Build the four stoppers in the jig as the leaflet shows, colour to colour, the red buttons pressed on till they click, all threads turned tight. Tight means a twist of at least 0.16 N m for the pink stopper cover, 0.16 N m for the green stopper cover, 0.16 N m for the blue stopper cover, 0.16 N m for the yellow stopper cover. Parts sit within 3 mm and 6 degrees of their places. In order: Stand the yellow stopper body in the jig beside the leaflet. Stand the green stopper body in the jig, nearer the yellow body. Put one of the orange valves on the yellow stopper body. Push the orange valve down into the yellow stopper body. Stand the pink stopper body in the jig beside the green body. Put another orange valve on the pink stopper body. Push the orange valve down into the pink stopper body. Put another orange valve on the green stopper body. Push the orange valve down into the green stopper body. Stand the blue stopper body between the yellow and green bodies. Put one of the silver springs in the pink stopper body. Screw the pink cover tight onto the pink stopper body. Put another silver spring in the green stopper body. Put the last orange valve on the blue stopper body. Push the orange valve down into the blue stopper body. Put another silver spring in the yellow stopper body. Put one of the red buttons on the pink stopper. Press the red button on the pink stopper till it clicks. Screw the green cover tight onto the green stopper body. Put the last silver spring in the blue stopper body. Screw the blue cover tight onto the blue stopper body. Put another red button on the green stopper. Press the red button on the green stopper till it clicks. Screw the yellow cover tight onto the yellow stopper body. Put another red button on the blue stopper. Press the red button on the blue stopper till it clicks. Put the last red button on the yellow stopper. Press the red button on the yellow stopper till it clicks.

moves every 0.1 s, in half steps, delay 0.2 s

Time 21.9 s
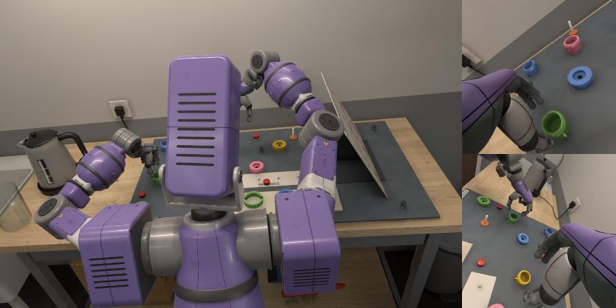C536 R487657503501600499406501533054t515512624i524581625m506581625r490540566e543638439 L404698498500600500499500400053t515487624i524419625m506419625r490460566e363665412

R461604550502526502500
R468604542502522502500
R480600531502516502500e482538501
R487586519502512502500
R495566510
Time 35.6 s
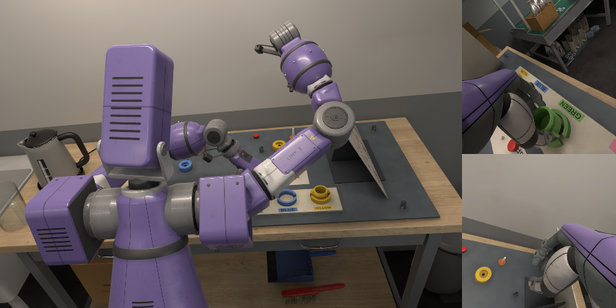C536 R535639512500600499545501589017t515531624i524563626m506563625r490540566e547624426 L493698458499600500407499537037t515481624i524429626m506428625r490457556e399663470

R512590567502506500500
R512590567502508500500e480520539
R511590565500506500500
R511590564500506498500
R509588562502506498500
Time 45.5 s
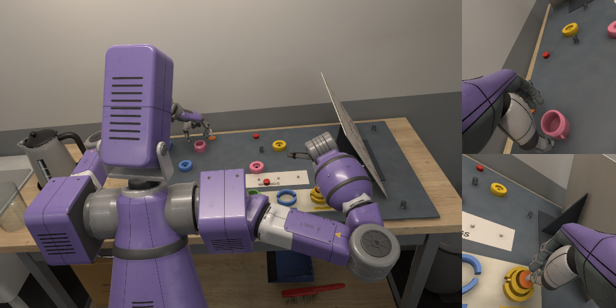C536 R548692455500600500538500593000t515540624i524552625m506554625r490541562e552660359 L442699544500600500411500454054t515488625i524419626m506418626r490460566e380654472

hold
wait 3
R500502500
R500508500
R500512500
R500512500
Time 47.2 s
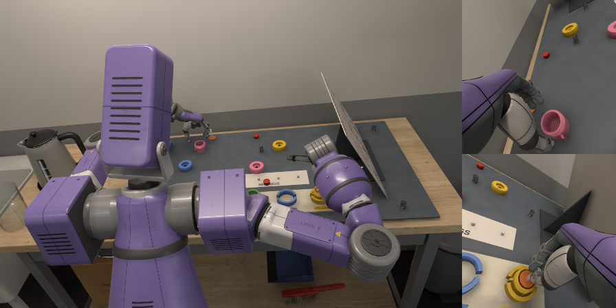C536 R548694455500600500538500593000t515539624i524552625m506554625r490541561e552659359 L442699544500600500411500454054t515488625i524419626m506418626r490460566e380654472

Rt500495500i500507500m500506500r500500501
Rr500499502
Rt500497500m500503500r500499503
hold
Rr500500502
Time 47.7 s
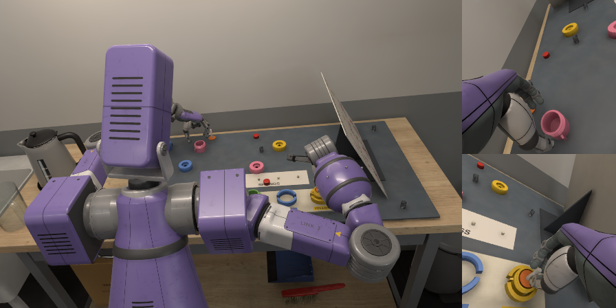C536 R548694455500600500538500593011t515534624i524559625m506561625r490541563e552659359 L442699544500600500411500454054t515488625i524419626m506418626r490460566e380654472

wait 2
R500480500e502502504
R500462502e505502512
R505466510e509496516
R507480518e509496524
R507496520e509494520
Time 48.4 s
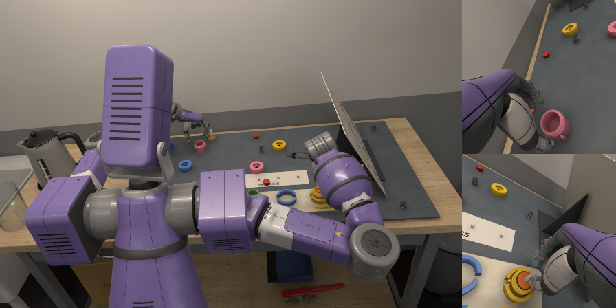C536 R548690455500600500538500593013t515533624i524561625m506562625r490540566e553660360 L442699544500600500411500454054t515488625i524419626m506418626r490460566e380654473

R509502520e507490514
R507510512e504498508
R502508504e500502502 Le500494500
R500512500
R500512500
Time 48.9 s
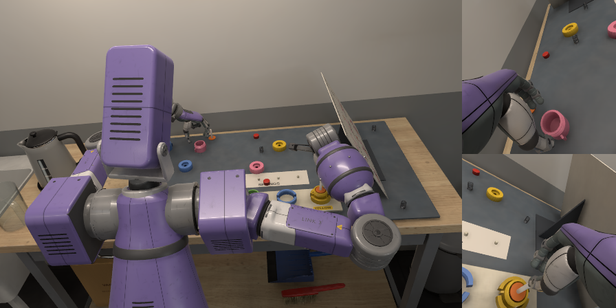C536 R550689460500600500538500593013t515533624i524561625m506562625r490540566e555658365 L442699544500600500411500454054t515488625i524419626m506418626r490460566e380654473

R500518498
R500522498
R502524498t499497501
R502524498t498494502
R502526496t498490502
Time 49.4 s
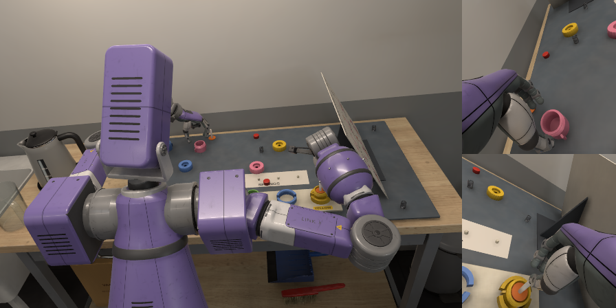C536 R549691460500600501538500593009t516537623i524561625m506562625r490540566e554658364 L442699544500600500411500454054t515488625i524419626m506418626r490460566e380654473

R500526496t497487503
R500526494t496483504
R500524494t495480505
R500510498t499496501
Rt501504499
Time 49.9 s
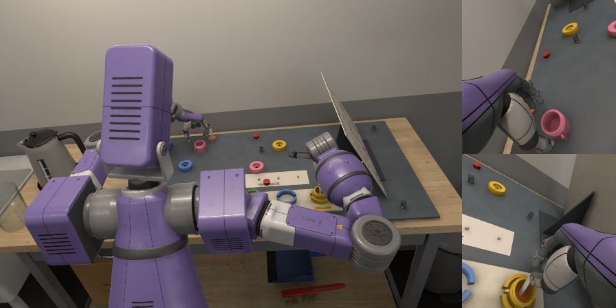C536 R549696460500600500538500593013t515533624i524561625m506562625r490540566e554658363 L442699544500600500411500454054t515488625i524419626m506418626r490460566e380654473

hold
hold
R500502500t501502500
R500504500
R500504500t500501500
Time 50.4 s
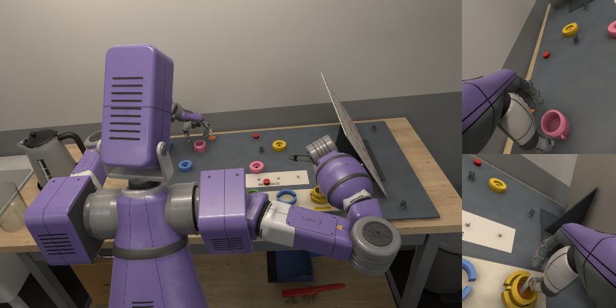C536 R549697459500600500538500593015t515531624i524561625m506562625r490540566e554658363 L442699544500600500411500454054t515488625i524419626m506418626r490460566e380653473

hold
hold
hold
R500488500
R500476500
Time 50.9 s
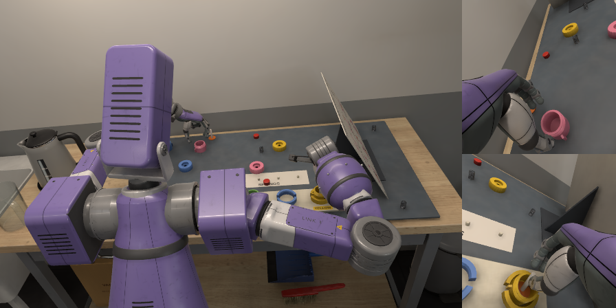C536 R549698459500600500538500593014t515532624i524561625m506562625r490540566e554658363 L442699544500600500411500454054t515488625i524419626m506418626r490460566e380654473

R500470500
R500470500e502502506
R500470500e502506508
R498472500
R488478493
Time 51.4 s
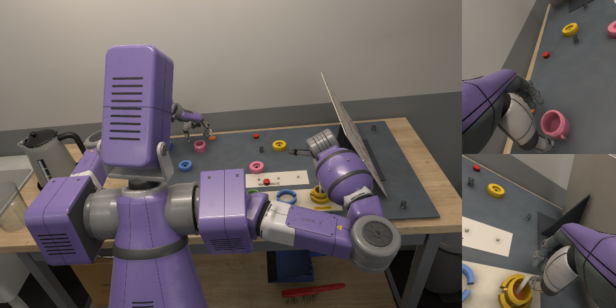C536 R549692459500600500538500593014t515532624i524561625m506562625r490540566e554658363 L442699544500600500411500454054t515488625i524419626m506418626r490460566e380654473

R479484485
R485492487
hold
hold
hold
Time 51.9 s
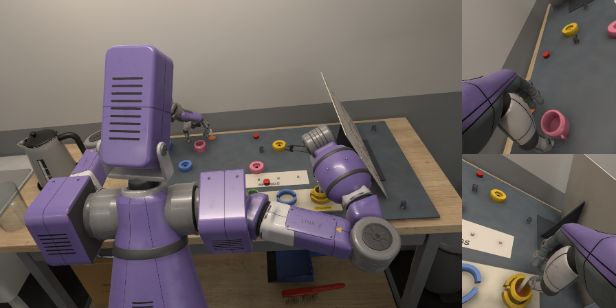C536 R546687457500600500538500593014t515532624i524561625m506562625r490540566e554658363 L442699544500600500411500454054t515488625i524419626m506418626r490460566e380654473

hold
R498500502
R498504504
R498524504
R498542504
R498536502
R500520502
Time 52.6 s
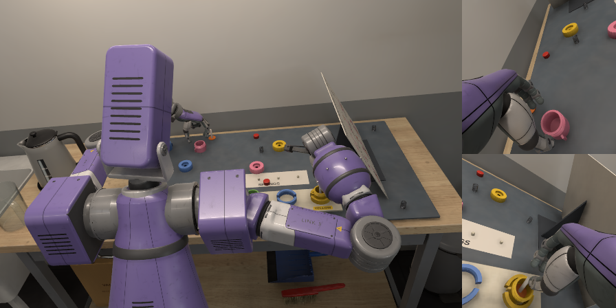C536 R546689458500600500538500593014t515532624i524561625m506562625r490540566e554658363 L442699544500600500411500454054t515488625i524419626m506418626r490460566e380654473

R504512502
R510510503
R512508503e500506498
R510508503e500506500
R510508503e500502498
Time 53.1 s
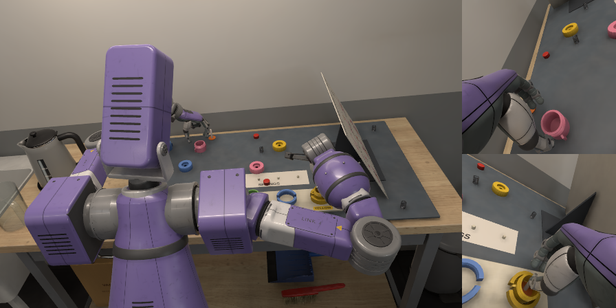C536 R547695458500600500538500593014t515532624i524561625m506562625r490540566e554658362 L442699544500600500411500454054t515488625i524419626m506418626r490460566e380654473

R510508503e500500498
Re500502498
hold
R500500500
hold
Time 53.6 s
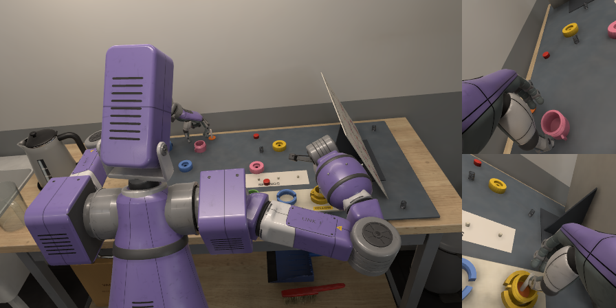C536 R549697459500600500538500593014t515532624i524561625m506562625r490540566e554659363 L442699544500600500411500454054t515488625i524419626m506418626r490460566e380654473

hold
R500504500
R500506500
hold
hold
hold
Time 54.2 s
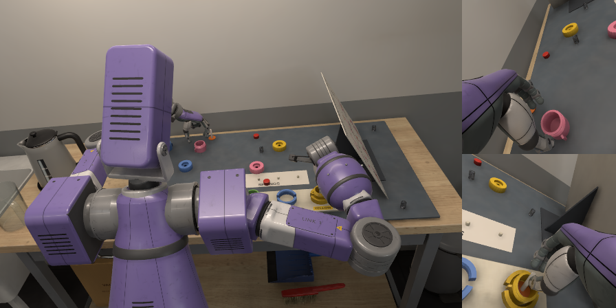C536 R549698459500600500538500593014t515532624i524561625m506562625r490540566e554659363 L442699544500600500411500454054t515488625i524419626m506418626r490460566e380654473

R500488500
R500476500
R498470500
R500470500
R500470500
R498472500
